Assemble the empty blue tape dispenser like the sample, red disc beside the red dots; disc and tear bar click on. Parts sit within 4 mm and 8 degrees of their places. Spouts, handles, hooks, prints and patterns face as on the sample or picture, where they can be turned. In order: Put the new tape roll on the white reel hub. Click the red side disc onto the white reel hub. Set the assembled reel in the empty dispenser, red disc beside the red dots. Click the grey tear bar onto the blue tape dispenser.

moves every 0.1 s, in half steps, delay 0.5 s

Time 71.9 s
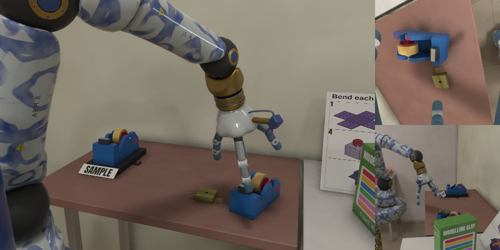C517 R534572418529593523412536469142t500418647i571541647m429541647e459491351

hold
hold
hold
hold
hold
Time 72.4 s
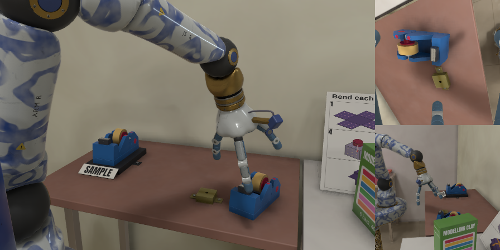C517 R534572418529593523412536469142t500418647i571541647m429541646e458491351

hold
hold
hold
hold
hold
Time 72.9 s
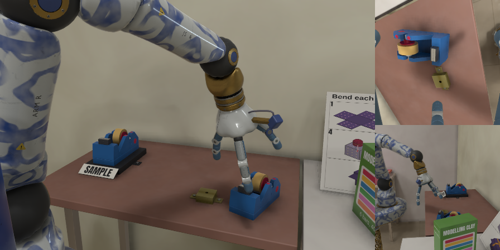C517 R534572418529593523412536469142t500418647i571541647m429541646e458491351

done
